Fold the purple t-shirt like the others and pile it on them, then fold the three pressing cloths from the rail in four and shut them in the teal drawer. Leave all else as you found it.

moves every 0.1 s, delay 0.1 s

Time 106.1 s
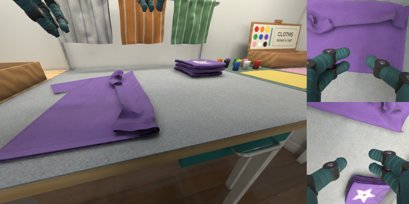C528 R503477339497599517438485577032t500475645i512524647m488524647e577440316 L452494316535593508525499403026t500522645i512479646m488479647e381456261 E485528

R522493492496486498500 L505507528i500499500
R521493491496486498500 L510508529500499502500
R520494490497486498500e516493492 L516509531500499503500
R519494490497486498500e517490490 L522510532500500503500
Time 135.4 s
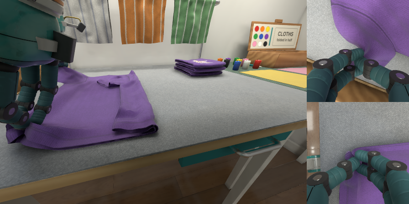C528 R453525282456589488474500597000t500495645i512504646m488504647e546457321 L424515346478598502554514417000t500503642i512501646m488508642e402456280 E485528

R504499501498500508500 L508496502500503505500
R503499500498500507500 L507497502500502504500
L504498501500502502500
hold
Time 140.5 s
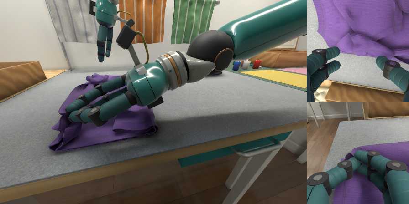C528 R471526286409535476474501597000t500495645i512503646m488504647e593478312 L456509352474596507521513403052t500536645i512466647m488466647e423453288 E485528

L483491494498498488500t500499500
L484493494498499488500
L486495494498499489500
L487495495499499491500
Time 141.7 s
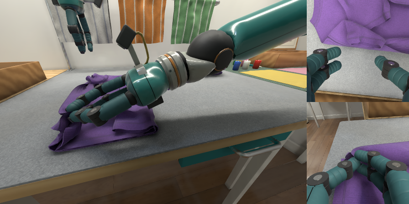C528 R471526286409535476474501597000t500495645i512503646m488504647e593478312 L444505347503600502533501405045t500532645i512470646m488470646e406455282 E485528

L491502497499490495500t500493499i500505499m500505499
L492502497499490494500t500498500i500501500m500501500
L492503497498489494500t500494499i500505499m500505499
L492504497498489494500t500502501i500499501m500499501
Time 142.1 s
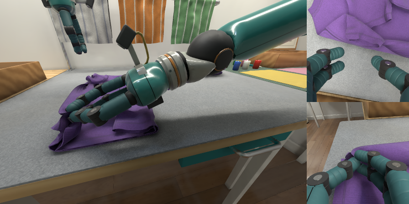C528 R471526286409535476474501597000t500495645i512503646m488504647e593478312 L441506346511599501547496412037t500527645i512473646m488473646e401457279 E485528

L491504497498488493500
L491504496498487492500
L492504497498486492500t500501500i500499500
L493505497497486492500
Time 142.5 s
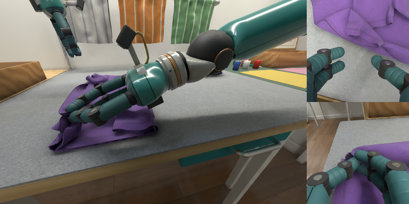C528 R471526286409535476474501597000t500495645i512503646m488504647e593478312 L437507345521598501562487422039t500529646i512472647m488473647e396460276 E485528

L493506497497485492500
L493507497498485492500
L494506497498484491500
L495507497497484491500
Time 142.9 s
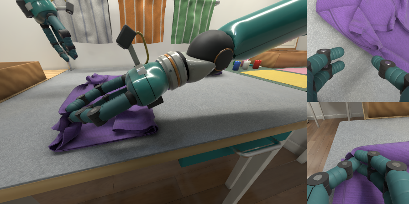C528 R471526286409535476474501597000t500495645i512503646m488504647e593478312 L435510343532595503575476439039t500529645i512472647m488472647e390463271 E485528

L496507498497484491500
L497507498498484491500
L497508498498484491500
L499508498497485491500
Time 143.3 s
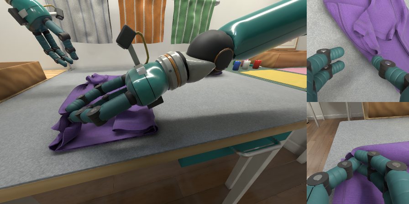C528 R471526286409535476474501597000t500495645i512503646m488504647e593478312 L433513342543590509584464460039t500529645i512472647m488472647e385467266 E485528

L500508499496486491500
L500508499495487491500
L500508500494488491500
L502508500493489491500
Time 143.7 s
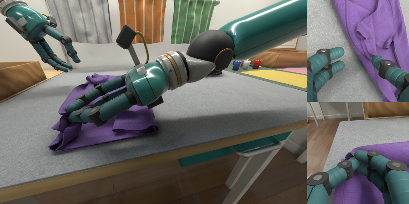C528 R471526286409535476474501597000t500495645i512503646m488504647e593478312 L433516342552584513585450481039t500529645i512472647m488472647e382471263 E485528

L504509500494490491500
L504509500495490492500
L504508500495491493500
L504508501495492493500
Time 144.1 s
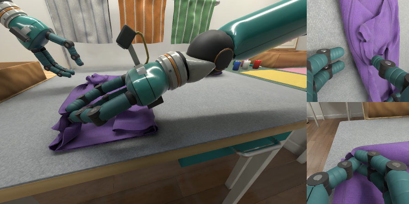C528 R471526286409535476474501597000t500495645i512503646m488504647e593478312 L435520342560578514579439499039t500529645i512472647m488472647e381475261 E485528

L504508501495492493500
L504508501495492494500
L504507501496492494500
L504507500496493495500
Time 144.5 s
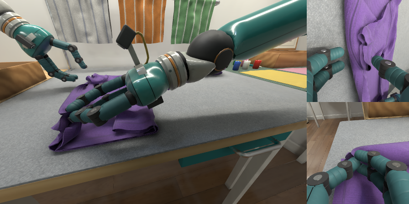C528 R471526286409535476474501597000t500495645i512503646m488504647e593478312 L437523343566573516572432513039t500529645i512472647m488472647e381479260 E485528

L502504500498496497500
hold
hold
hold
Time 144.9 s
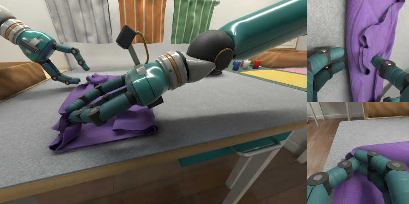C528 R471526286409535476474501597000t500495645i512503646m488504647e593478312 L438524343568571518569430518039t500529645i512472647m488472647e381480260 E485528

L504503502
L507505504
L510505505
L512503504
L513502504
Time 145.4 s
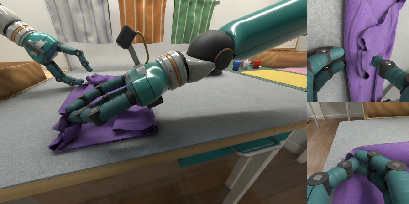C528 R471526286409535476474501597000t500495645i512503646m488504647e593478312 L441526344568571518569430518039t500529645i512472647m488472647e383481262 E485528

L513501504
L513500504e505497506
L510499503
L506499501
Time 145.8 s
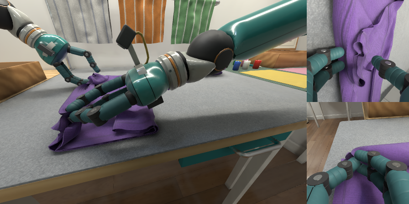C528 R471526286409535476474501597000t500495645i512503646m488504647e593478312 L447526346568571518569430518039t500529645i512472647m488472647e385480264 E485528

L502501500
hold
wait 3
Lt500496500i500504500m500505500
Lt500495500i500505500
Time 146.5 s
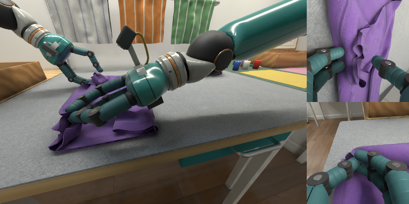C528 R471526286409535476474501597000t500495645i512503646m488504647e593478312 L448527346568571518569430518038t500528645i512472647m488473647e386481265 E485528

Lt500495500i500505500m500506500
Lt500495500i500505500m500506500
Lt500495500i500505500m500506500
Lt500495500i500505500m500506500
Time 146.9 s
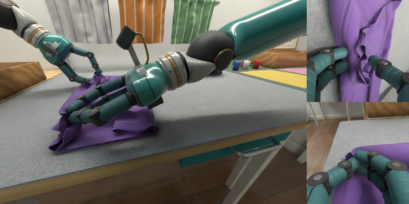C528 R471526286409535476474501597000t500495645i512503646m488504647e593478312 L448527346568571518569430518025t500522645i512479647m488480647e386481265 E485528

Lt500495500i500505500m500506500
Lt500495500i500505500m500506500
Lt500495500i500505500m500506500
Lt500495500i500505500m500506500
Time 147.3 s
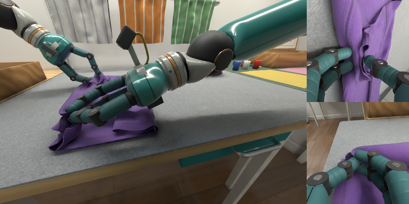C528 R471526286409535476474501597000t500495645i512503646m488504647e593478312 L448527346568571518569430518013t500516645i512484647m488487647e385481265 E485528

Lt500495500i500505500m500506500
Lt500495500i500505500m500506500
Lt500495500i500505500m500506500
Lt500495500i500506500m500506499
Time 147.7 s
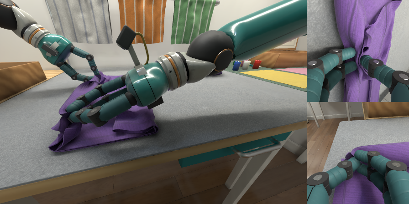C528 R471526286409535476474501597000t500495645i512503646m488504647e593478312 L448527346568571518569430518003t500511646i512489647m488492647e385481265 E485528

Lt500495500i500506500m500507499
Lt500494499i500506499m500507499
Lt500498499i500507499
Li500508499
Lt500495498i500503499m500505498
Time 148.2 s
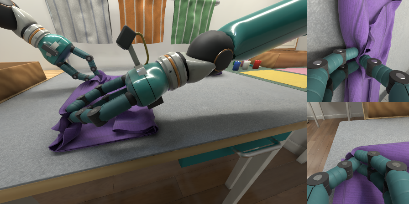C528 R471526286409535476474501597000t500495645i512503646m488504647e593478312 L448527346568571518569430518000t500512647i512494648m488495648e385481265 E485528

Lt500484493i500510495m500512494
Lt500474486i500517490m500520489
Lt500468480i500523486m500525485
Lt500469481
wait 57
L501498500499500502500
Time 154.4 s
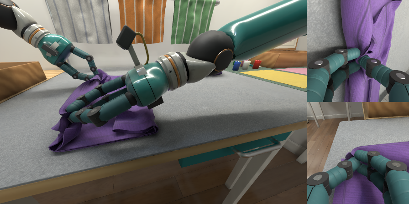C528 R471526286409535476474501597000t500495645i512503646m488504647e593478312 L448527346568571518569430518000t500509646i512495647m488497647e386481265 E485528

L502496501498500505500
L504495501498500507500
L505495501498500509500i500522488
L504493501498500510500
